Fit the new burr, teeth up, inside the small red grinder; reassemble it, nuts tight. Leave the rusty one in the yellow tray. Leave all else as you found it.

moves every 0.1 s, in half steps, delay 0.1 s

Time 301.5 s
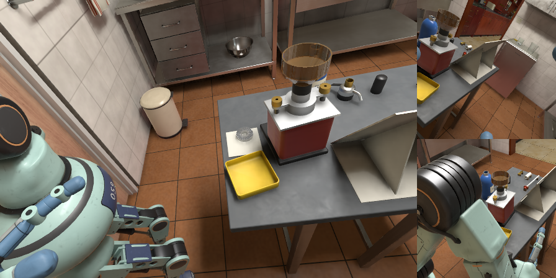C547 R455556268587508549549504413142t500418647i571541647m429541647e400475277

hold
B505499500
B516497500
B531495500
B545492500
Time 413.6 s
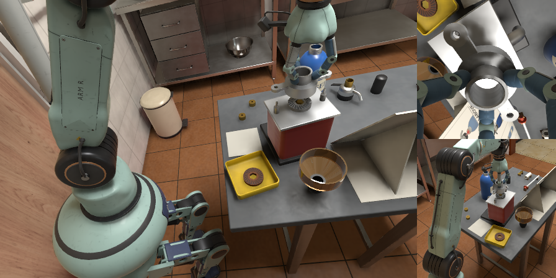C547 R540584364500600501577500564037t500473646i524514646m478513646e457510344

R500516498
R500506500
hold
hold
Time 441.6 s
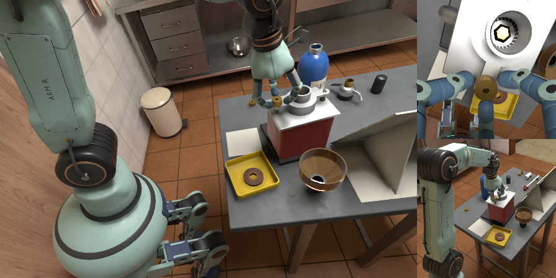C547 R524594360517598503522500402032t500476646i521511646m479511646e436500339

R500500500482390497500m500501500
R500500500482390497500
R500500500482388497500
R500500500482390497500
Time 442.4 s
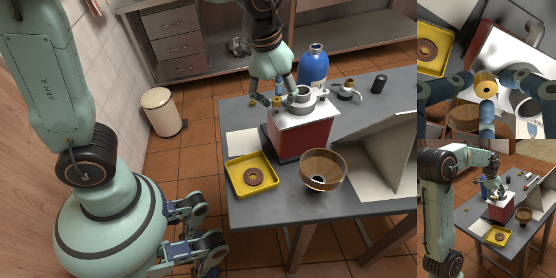C547 R524594360517598504592482534032t500476646i521512647m479512647e436500339

R500500500482388497500
R500500500482388497500
R500502500482390497500
R500504500480388496500
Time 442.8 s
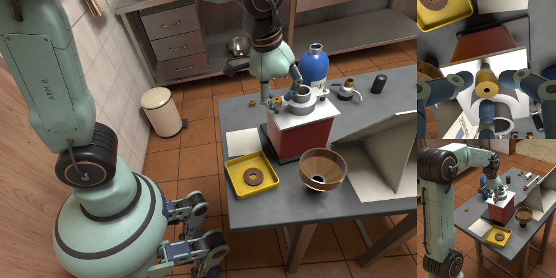C547 R524594360517598504535490593032t500476646i521512647m479512647e436500339

R500504500482390497500
R500504502484398497500
R500502500490436498500
R500500500496478499500
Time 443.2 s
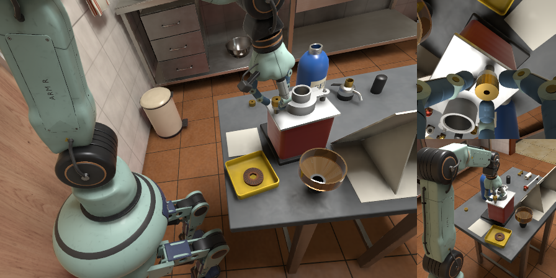C547 R524595361517599504465503594032t500476646i521512647m479512647e436500339

hold
hold
Rt500504500i495497500m504497500
R500500500500502500500
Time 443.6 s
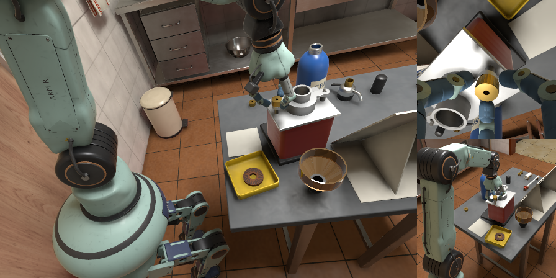C547 R524595361517599503456504590031t500476646i520511647m480512647e436500339

R500500500502506500500t500504500i494497499m504497500
R500500500502516500500t500504500i497499499m504497500
R500500500508552501500t500504500i499500499m504498500
R500500500514586502500t500502500m500500499
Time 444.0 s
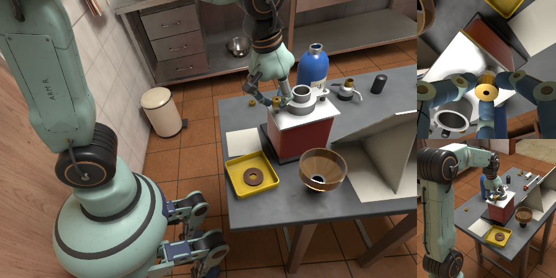C547 R524595361517599503474501597023t500480647i517509647m484510647e436500339

R500500498516600503500t500505497i491495496m507495496
R500502500516606503500t500511494i483491491m515490491
R500500500518608503500t500515492i477488487m521486487
R500500500518606503500
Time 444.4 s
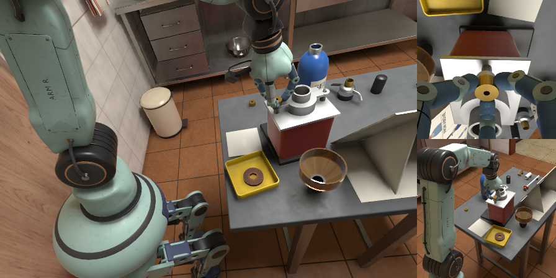C547 R524595361517599503549489586020t500482645i516508646m485510646e436500339

R498500500518606503500i479490489m519487488
R498500500516604503500i479491488
R500500500516606503500t500513494m519486488
R500500500518606503500
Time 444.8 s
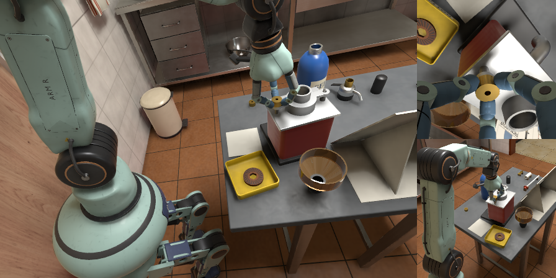C547 R524595360517599503596483524020t500483645i516508647m485510646e436500339

R500500500518606501500
R500500502518608501500
R500500502518606503500i477491487m518486489
R500500502518604503500
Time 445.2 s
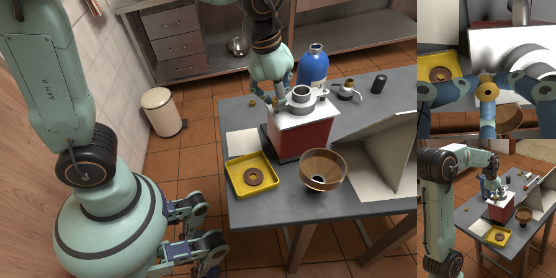C547 R524595360517599503583487446019t500483645i517508647m486510645e436500339

R500500502518606501500
R500500502518608501500
R502500502518606501500m516486490
R502500502518608501500
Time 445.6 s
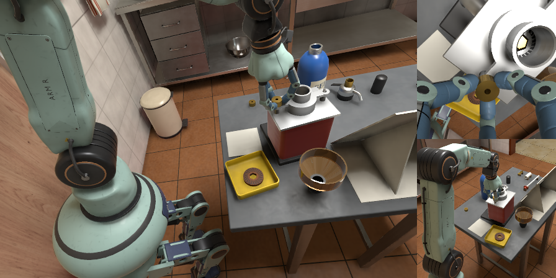C547 R524595360517599503519500402019t500482646i517508647m486509645e436500339

R502500502518606501500i476492486
R502500502518602501500
R502500502516594501500
R502500502512578500500
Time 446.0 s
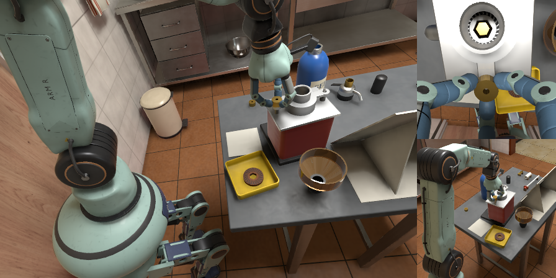C547 R524595361517599503447512416019t500481646i516508647m486509645e436500339

R502500502510566500500
R502498502510556500500t500516492i478492487m515487491
R504498503508548499500
R504500503506538499500
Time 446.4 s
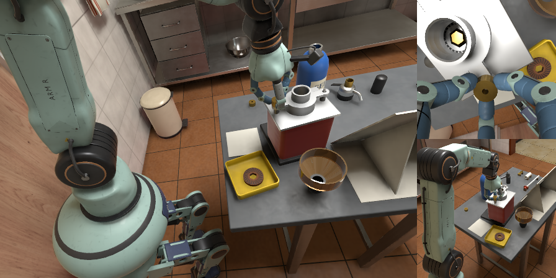C547 R524596361517599503416516448019t500481646i515508646m485508645e436500339

R502500502504522499500
hold
hold
Rt500512494i484493492m512491494
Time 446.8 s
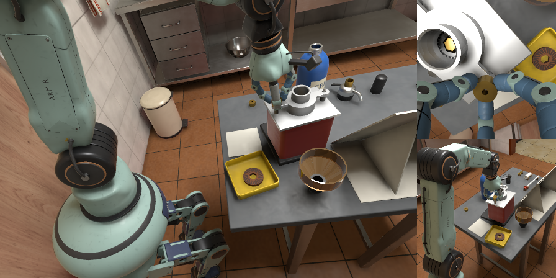C547 R524595361517598503411517457022t500480646i516509646m484509645e436500339

Rt500504498i494498497m504497498
R502500502500500498500t500499500i501501500m499500500
Rt500497500i503502500m498501500
Rt500495500i503502500m496502500
hold
Rt500498500i502501500
Rt500497500i504502500m497502501
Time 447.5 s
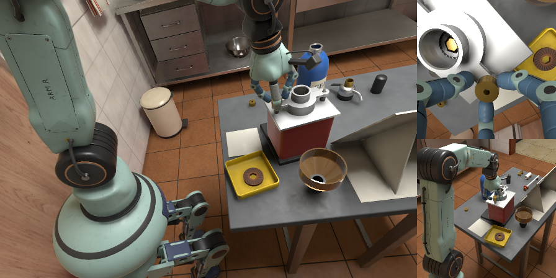C547 R524596361517598503411517457030t500476646i519511646m480511645e436500339

R500494500i504502500m497502501
R500484500i504502500m497502501
R500468502500498500500m498502501
R499458506498494502500t500499500
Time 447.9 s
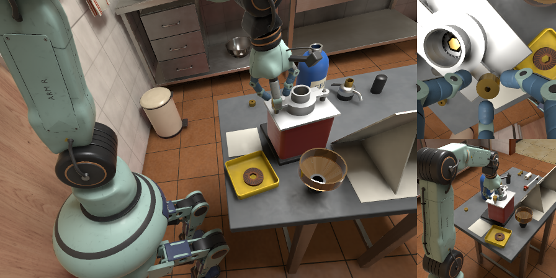C547 R524593361518598503411517457036t500473646i523513646m478512646e435500339

R498456520496480501500
R495460538493462503500
R491476559491440504500m499500500
R488496575489424504500
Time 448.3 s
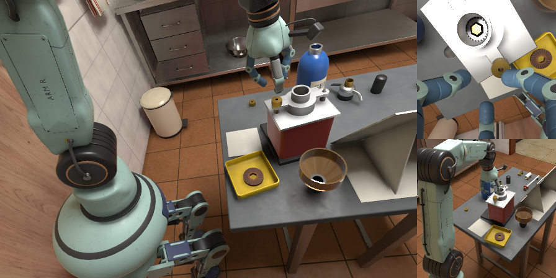C547 R523584367516599503422514438038t500473647i524513646m477513647e434499339

R488516579489414504500
R488532579489408506500
R488548575489408506500
R489558569491408504500
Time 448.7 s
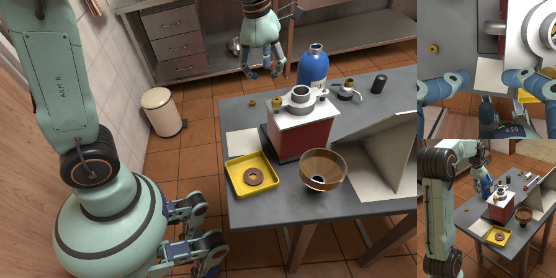C547 R519590386510600501485502401038t500473647i524513646m476513647e442503345

R491562563495408505500
R489566559495406505500
R492568555495410505500
R490574553495408505500
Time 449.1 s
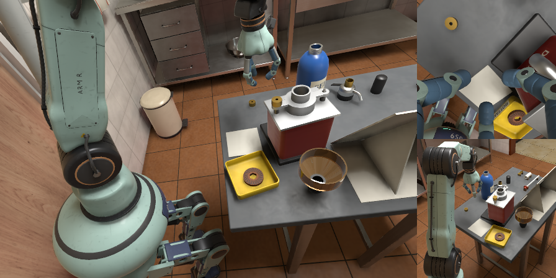C547 R517603398506600500545498411038t500473647i524513646m476513647e448506351

R493576550497406504500
R492578545499406504500
R492578543499408504500
R492578543499410504500
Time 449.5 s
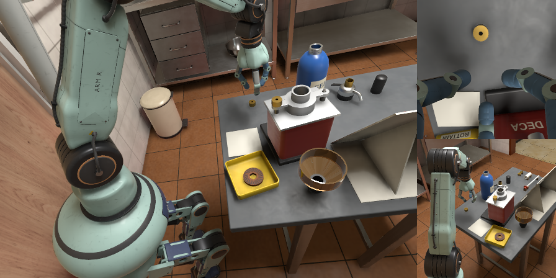C547 R515620409503600500592497461038t500473647i524513646m476513647e456513359

R493572537499418504500
R494560531499430504500
R498542522500450502500
R498526514502470500500
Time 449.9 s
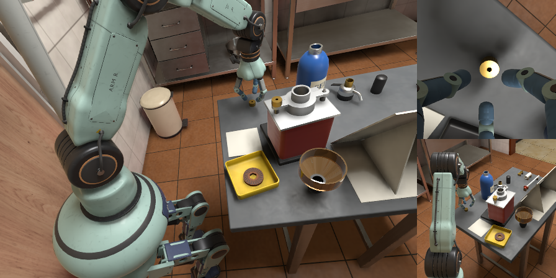C547 R514634417500600499598500518038t500473647i524513646m476513647e462521368

R499510506502486500500
hold
R500500500
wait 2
R500504500
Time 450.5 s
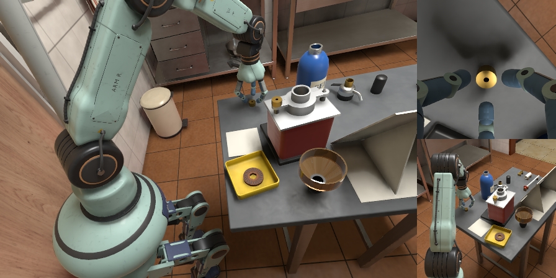C547 R514636418500600500596500528038t500473647i524513646m476513647e463523370

R498512502
R498520502
R498524500
R500520500500502500500
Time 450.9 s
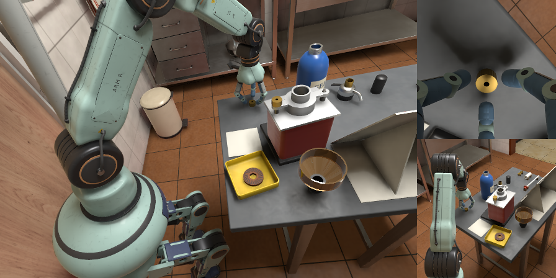C547 R514639418500600500596500528038t500473647i524513646m476513647e464525371

R500512500
R500506500
hold
hold
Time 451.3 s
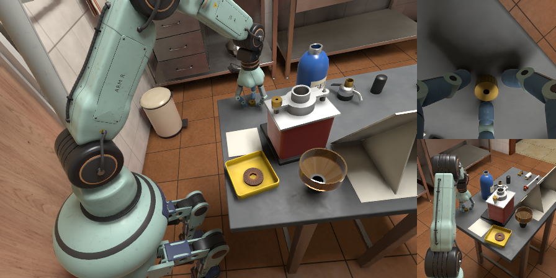C547 R514642418500600500596500527038t500473647i524513646m476513647e465526371

hold
Rt500505500i496498500m505498500
hold
Rt500505500i496498500
Rt500505500i496498500m504497500
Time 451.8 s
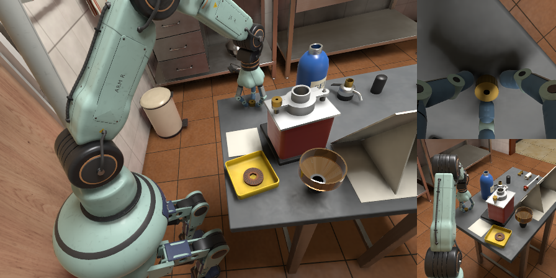C547 R514642418500600500596500527030t500477647i520512646m480512647e465526371

Rt500505500i496498500m504497500
Rt500505500i496498500m504497500
Rt500505500i496498500m505497500
Rt500501499i499499499m502499499
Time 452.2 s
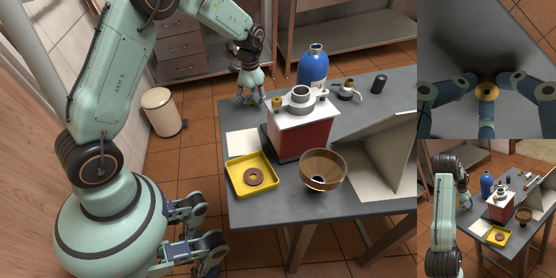C547 R514642418500600500596500527023t500481647i517510647m483510647e465526371

Rt500507497i492495496m509495495
Rt500512493i484491491m516490490
Rt500517492i480489488m521488487
Rt500516492m520488488
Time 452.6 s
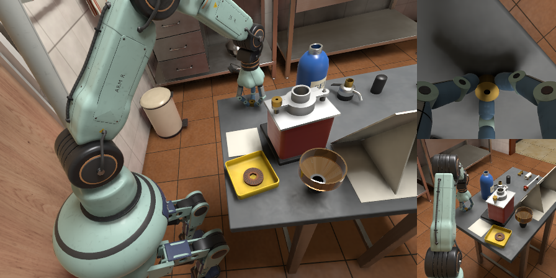C547 R514642418500600500596500527020t500483646i516509646m485509646e465526371

hold
Rt500512494i483491491m517490490
Rt500510496i486493493m514492493
hold
hold
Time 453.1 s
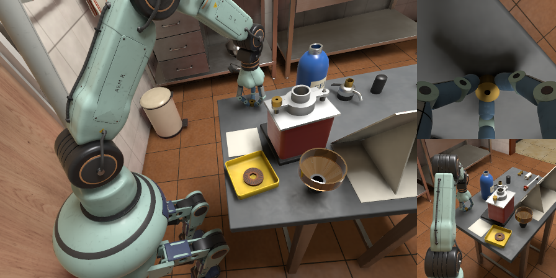C547 R514642418500600500596500527020t500483646i516509646m484509646e465526371

R500492500500498500500
R500482498500496500500
R505464495500484500500
R510444490500466502500
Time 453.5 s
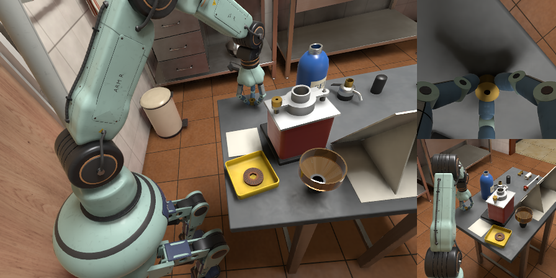C547 R514638418500600500595500532020t500483646i516509646m484509646e464524370

R516426480502444502500
R523416472502426502500t500512494i484493492m516490491
R531410465502412502500t500514493i482491490m518489489
R531412461502406502500t500515492i480490489m520488488
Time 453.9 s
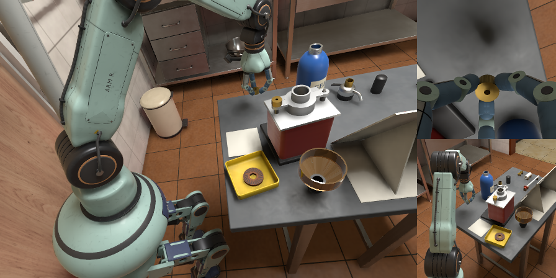C547 R518623413499600500572500569020t500483646i516509646m484509646e461519365

R536412456502404502500
R539414454501404504500
R541424451501406504500
R547428443502404502500
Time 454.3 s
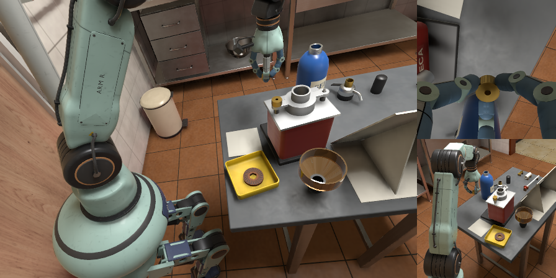C547 R527602402497600500500500600019t500484646i516509646m484509646e459515357

R550436438504404503500
R553442434504406503500
R555448433504406503500
R558452429503404505500
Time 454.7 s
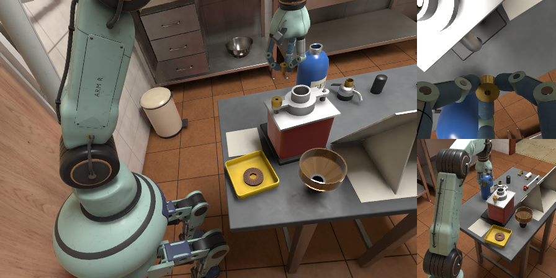C547 R538589387496600500435498576019t500484646i516509646m484509646e463515353

R560466426505404505500
R558482427506408503500
R551502432506420503500
R540518446504438503500
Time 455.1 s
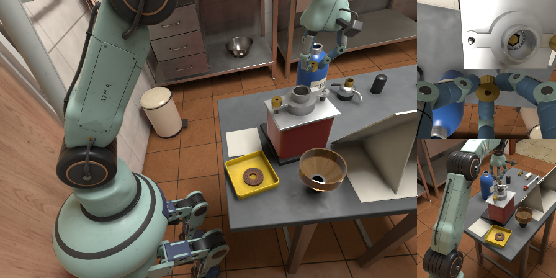C547 R551584372493600499402493518019t500484646i516509646m484509646e472521349

R528530467502458500500
R515532484500478500500
R503526492500490500500t500512494i483492491m518491490
R500516498t500509496i486494493m515492492
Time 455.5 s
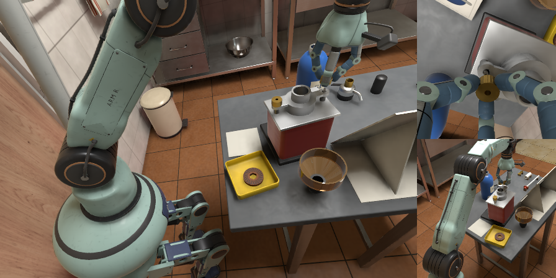C547 R555590367493600498400492497019t500484646i516509646m484509646e476525347

hold
hold
hold
R500502500
R502504500
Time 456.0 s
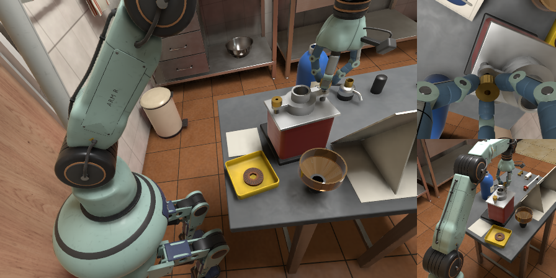C547 R555591367493600499400493497020t500483646i516510646m484509646e476524347

R502508498
R502510498
R500510500
R500510500
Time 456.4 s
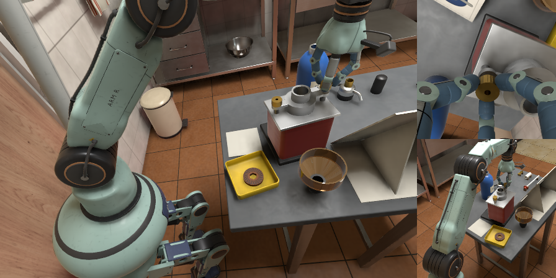C547 R555593366493600499400493497020t500483646i516510646m484509646e476525347

R500508500
hold
R500502500
hold
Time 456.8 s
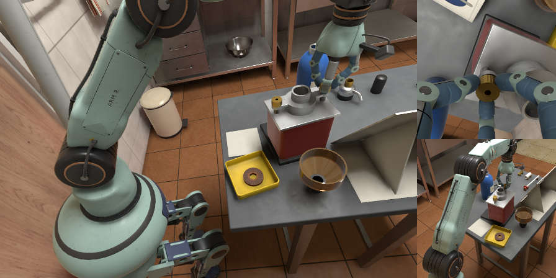C547 R555594367493600499400493497020t500483646i516510646m484509646e476525347

Rt500510495i484492491m516491491
hold
R500502500500508500500t500509496
R500502500496546499500
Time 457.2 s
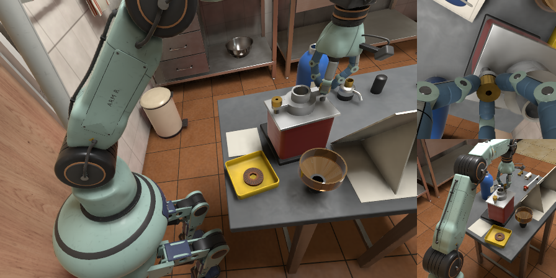C547 R555594367493600499400493498020t500484645i516510646m485510646e476525347

R500500498492588501500
R500500498490606500500t500510495i481492490m517489490
R500502498490612500500t500512494i479491488m519488488
R500502498490610500500t500513494i478490488m520488488
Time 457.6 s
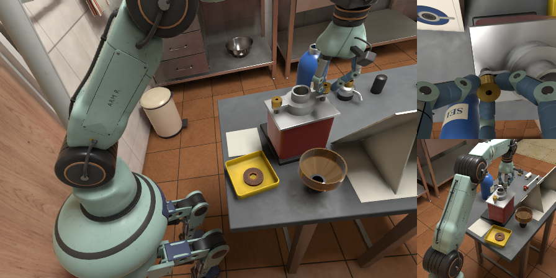C547 R555594366493600498419495559019t500484645i517510646m485510646e476525347

R500500498490610500500i478490487
R498500498488610500500
R498500498488612500500
R498500500488612500500
